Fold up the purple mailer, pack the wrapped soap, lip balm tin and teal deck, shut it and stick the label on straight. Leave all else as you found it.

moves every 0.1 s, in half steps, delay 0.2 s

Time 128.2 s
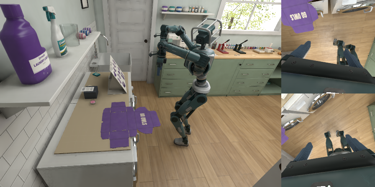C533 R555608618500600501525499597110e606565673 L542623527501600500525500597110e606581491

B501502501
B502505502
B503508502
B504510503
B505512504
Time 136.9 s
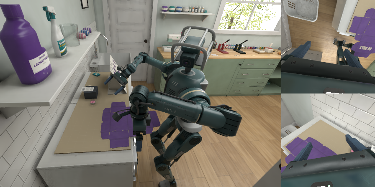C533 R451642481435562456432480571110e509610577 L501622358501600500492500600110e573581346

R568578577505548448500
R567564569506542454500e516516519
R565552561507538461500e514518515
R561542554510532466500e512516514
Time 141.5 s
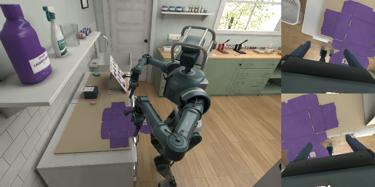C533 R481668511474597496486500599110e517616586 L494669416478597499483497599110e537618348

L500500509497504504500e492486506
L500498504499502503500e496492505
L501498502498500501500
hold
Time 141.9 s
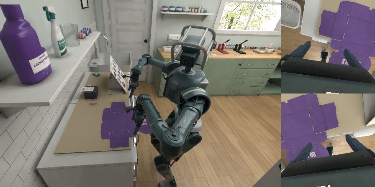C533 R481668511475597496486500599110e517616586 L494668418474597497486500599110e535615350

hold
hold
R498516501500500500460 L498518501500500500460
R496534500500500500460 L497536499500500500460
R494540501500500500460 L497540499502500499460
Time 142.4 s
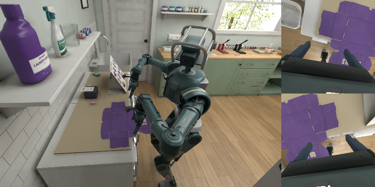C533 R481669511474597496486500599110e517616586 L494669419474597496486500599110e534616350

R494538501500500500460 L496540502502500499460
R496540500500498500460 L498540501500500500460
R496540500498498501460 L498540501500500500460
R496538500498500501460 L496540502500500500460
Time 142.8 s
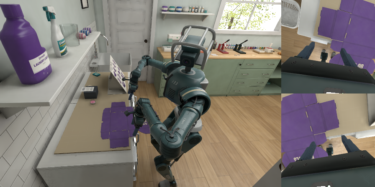C533 R480678512475597497486500599076e517620586 L494678419475597497486500599076e534620350

R496538500500500500460 L496540502500500500460
R495538498500500500460 L496538500501498502460
R496538500500500500460 L497540499501498502460
R494538501500500500464 L498540501500500500464e496510505
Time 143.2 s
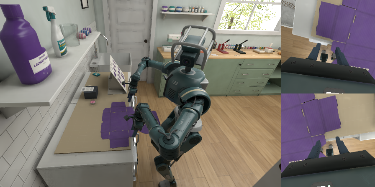C533 R479686512475597496485500599040e517624585 L493687419475597497486500599040e533625351

R495538503 L498538501
R498532501 L498530501
R500524500 L500524500
R500520500e496500497 L500520500
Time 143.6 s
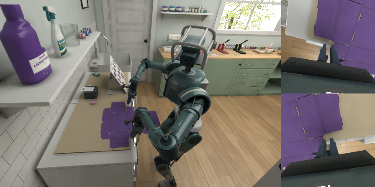C533 R478695512475597496485500599004e516628584 L493696419475597496485500599004e533628352

R500518500e495498496 L500520500
R499510498e499504498 L500512500
R500504500
hold
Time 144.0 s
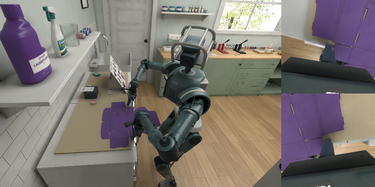C533 R478699512475597496485500599000e516628584 L493700419475597496485500599000e533629352

hold
R499504498 L500504500
R499508498 L500508500
R500508500 L500508500
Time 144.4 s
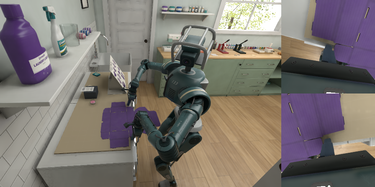C533 R478700512474597496485500599000e516629584 L493700419474597496485500599000e533630353

hold
hold
hold
L500504500
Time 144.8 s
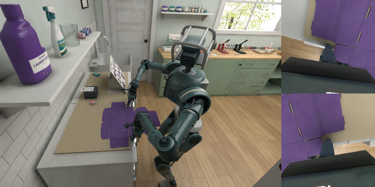C533 R478700512474597496485500599000e516629584 L493701419474597496485500599000e533630353

L498508501
L498508501
hold
hold
R500504500 L500498500
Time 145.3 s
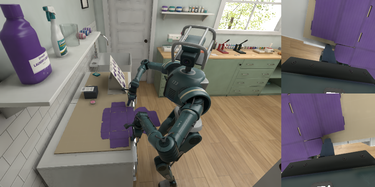C533 R478700512474597496485500599000e516629584 L493702419474597496485500599000e533630353

R501502497 L498494501
R501500493 L496494506
R503500487 L497496513
R503500483 L497498517
R503500483 L497500517
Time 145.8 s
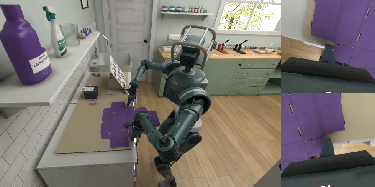C533 R478700511475597496485500599000e515629583 L493701420474597496485500599000e531630354

hold
hold
R502488490 L500484509
R502474490 L498470510
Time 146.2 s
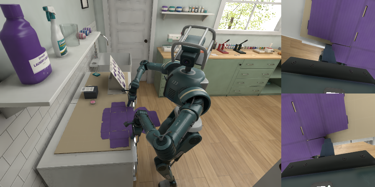C533 R479700509474597497485499599000e514629581 L492701422475597495485501599000e530631355

R503466485 L498464514
R504468482 L497466517
R504470478 L497468521
R505472475 L497470524
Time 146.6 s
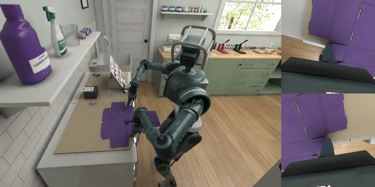C533 R479694508474597497485499599000e513627581 L492695423475597495485501599000e529628355

R506476472 L496474527e480488514
R504482469 L495480530e475486522
R505492462 L494492537
R507504456e474502466 L492504542
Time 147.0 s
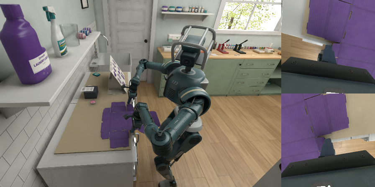C533 R479688503474597497485499599000e510626578 L492688428475597496485500599000e524625359

R505508457e475504463 L491504540
R502502463e479504468 L491500536
R486500478e486500476 L477500521500502500500
R464500491500502500500 L457500504
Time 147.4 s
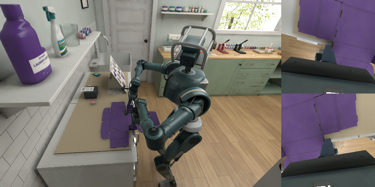C533 R480688494474597496485500599000e504626570 L490688436475597496485500599000e518626366

R453500497500504500500 L447500498503504501500
R455500496498504501500 L447500498
R456498498498504501500 L449500497500504500500
R456498498 L450498499500504500500
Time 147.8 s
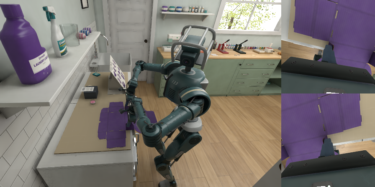C533 R473688492474597497487500599000e503626567 L481688437475597497487499599000e517626368

R456498498500504500500 L447498498501504502500
R459500494498504501500 L451500500503504501500
R475506481487500500500 L471506514513504503500
R494514470474496497500 L488512529524504503500
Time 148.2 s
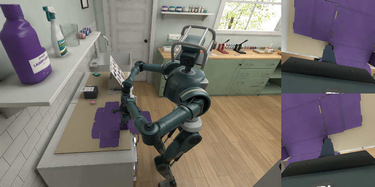C533 R463688492474597497490500600000e501626564 L469688437474597498490499600000e515626370

R502518470470496499500 L496520531529504503500
R503524471472498498500e513520516 L497526529527504504500e515522486
R502528477481498498500 L498528523519502502500
R503528483488498499500 L499526516512502501500
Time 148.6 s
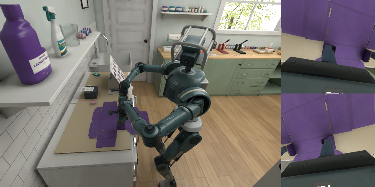C533 R461691486476595480488518598000e503631567 L466692443473595516493482598000e517631368

R501524488 L499524512
R501520493 L499520507502500499500
L500512504
R501500502 L500502500500500500500
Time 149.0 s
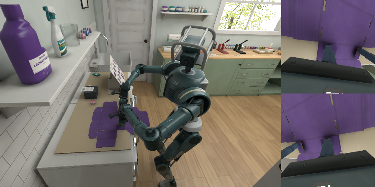C533 R462697482477593472487526596000e504634566 L466697446472593523495474597000e518634369

R499480512504500500500 L502482490496500500500
R497460521509500500540 L503462476491498500500
R497448529519502502540 L505448457484498499500
R498446532527504500540 L506444441476496497500
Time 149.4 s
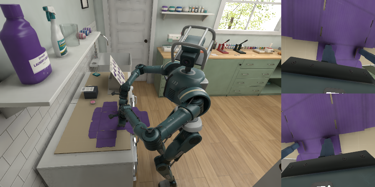C533 R462694484477594474487523596000e504632567 L466695445472594521494476597000e518632367

R498450530527504495532 L506444432471496497500
R497458524523502488500 L507448429474496497500e509454482
R496474513518500478500 L508456427483498497500e524462468
R496488502511500472500 L508464422e537474459
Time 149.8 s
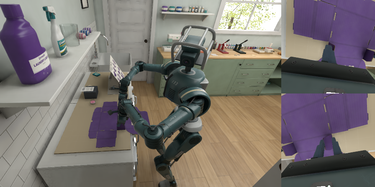C533 R461683490478597492490506599034e501624564 L468683431474596503492494599000e519623364

R495494496507500470500e484492463 L508470418497500499500
R497496495504500469500 L507474425
R497500495504500469500 L505484453
R495502496503500467500 L501494479
